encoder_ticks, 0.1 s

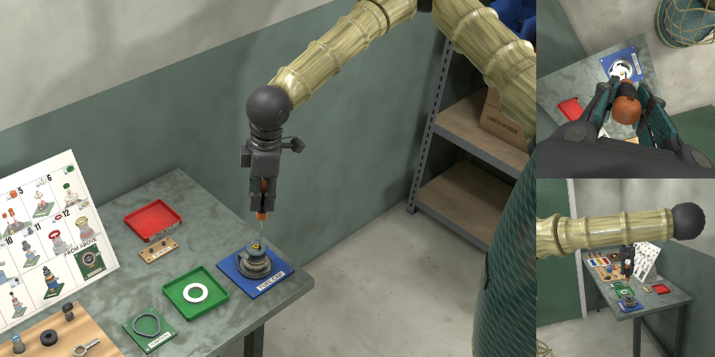R joints 104 61 64 122 88 75 -137, 618 -278 240, 2 1 -100, -29 96 0, 30. Torso joints 810. Camera 411 780 1201, 14 -75 -64, -98 -22 4
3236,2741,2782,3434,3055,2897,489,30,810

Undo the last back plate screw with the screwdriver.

3234,2741,2780,3432,3053,2894,486,22,809
